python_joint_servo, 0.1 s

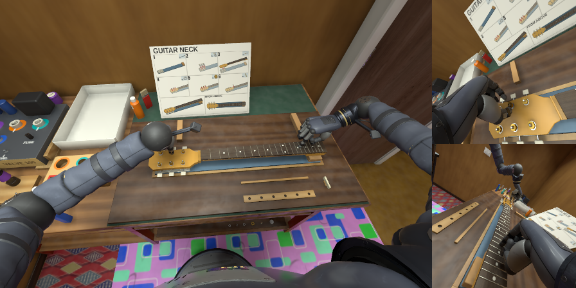R joints 43 61 -54 59 132 -87 -102, 468 -397 930, -7 34 -94, 9 94 33, 0, tips 21 44 80, 16 56 126, 6 43 75, -10 40 66, -22 39 60. L joints 46 28 -66 108 18 -92 75, 526 91 943, 0 0 -100, -98 -19 0, 9, tips 15 -30 124, 15 -65 125, 6 -44 74, -10 -40 66, -21 -39 60. Torso joints 789. Base. Head -9 54. Camera 122 -12 1492, 58 -9 -81, -16 -99 0
right.servo_j([0.748, 1.067, -0.946, 1.027, 2.296, -1.510, -1.772])
right.gripper.move(0.000)
right.move_thumb(0.021, 0.044, 0.080)
right.move_index(0.016, 0.056, 0.126)
right.move_middle(0.006, 0.043, 0.075)
right.move_ring(-0.010, 0.040, 0.066)
right.move_little(-0.022, 0.039, 0.060)
left.servo_j([0.805, 0.491, -1.143, 1.890, 0.307, -1.611, 1.301])
left.gripper.move(0.009)
left.move_thumb(0.015, -0.030, 0.124)
left.move_index(0.015, -0.065, 0.125)
left.move_middle(0.006, -0.044, 0.074)
left.move_ring(-0.010, -0.040, 0.066)
left.move_little(-0.021, -0.039, 0.060)
torso.move(0.789)
base.move(0.000, 0.000, 0.000)
head.move(-0.157, 0.943)

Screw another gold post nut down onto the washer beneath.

right.servo_j([0.747, 1.062, -0.948, 1.024, 2.293, -1.508, -1.772])
right.move_index(0.012, 0.056, 0.125)
right.move_little(-0.023, 0.038, 0.061)
left.servo_j([0.787, 0.497, -1.154, 1.872, 0.293, -1.569, 1.292])
left.move_index(0.015, -0.064, 0.125)
left.move_middle(0.007, -0.044, 0.074)
left.move_ring(-0.010, -0.040, 0.065)
left.move_little(-0.021, -0.039, 0.059)
